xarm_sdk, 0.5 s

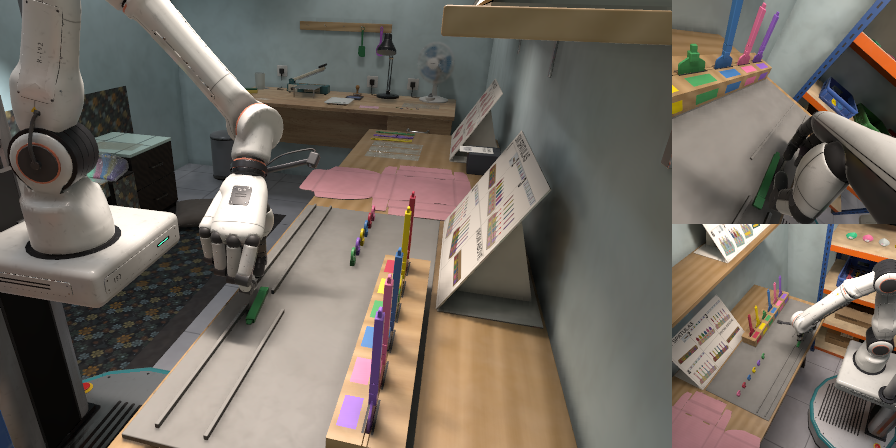R 455 -36 860, 0 0 -100, 10 -99 0, 11, tips 25 43 155, 25 90 156, 9 62 105, -14 57 93, -31 55 84. Base. Camera 743 -712 1315, -18 89 -42, 98 21 3
arm.set_servo_cartesian([454.6, -36.1, 860.1, 179.9, -0.2, 6.0])
arm.set_gripper_position(69)
arm.move_thumb(24.7, 43.4, 154.9)
arm.move_index(24.8, 89.8, 156.5)
arm.move_middle(9.3, 61.8, 105.3)
arm.move_ring(-13.9, 57.5, 93.4)
arm.move_little(-30.6, 55.5, 84.3)
base.move(0.0, 0.0, 0.0)

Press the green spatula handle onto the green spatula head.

arm.set_servo_cartesian([454.7, -31.5, 854.8, 179.9, -0.1, 6.0])
arm.set_gripper_position(66)
arm.move_thumb(24.8, 43.5, 154.9)
arm.move_index(24.7, 90.0, 156.5)
arm.move_middle(9.2, 61.9, 104.5)
arm.move_ring(-14.0, 57.5, 93.4)
arm.move_little(-30.1, 55.5, 84.2)
base.move(0.0, 0.1, 0.0)
